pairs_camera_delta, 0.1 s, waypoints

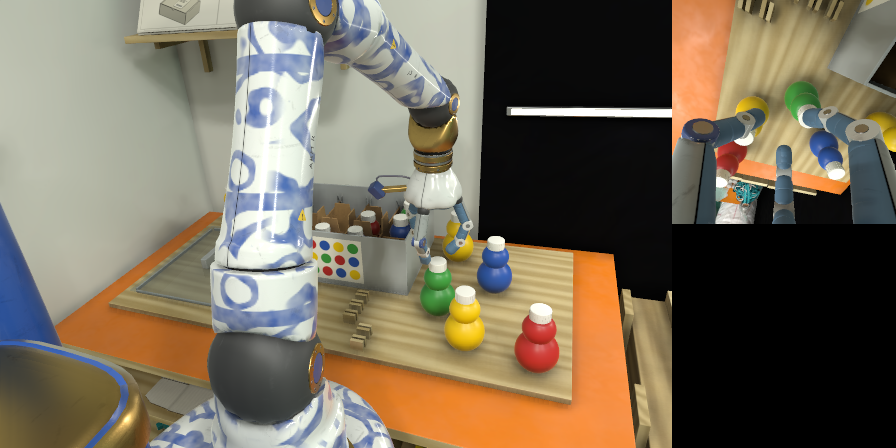R 164 40 864, 9 87 48, 52 -45 72, 44, tips 0 -30 146, 26 15 146, -26 15 146. Base. Camera 617, -9 -89 -45

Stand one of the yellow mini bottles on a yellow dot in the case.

position x=+34 y=+27 z=-40 rotation rx=-2.6 ry=-9.5 rz=-5.2 grip=+1 thumb thumb_x=+0 thumb_y=+0 thumb_z=+0 index index_x=+0 index_y=+0 index_z=+0 middle middle_x=-1 middle_y=+0 middle_z=+1 | base forward=+0 left=+0 turn_left=+0.0
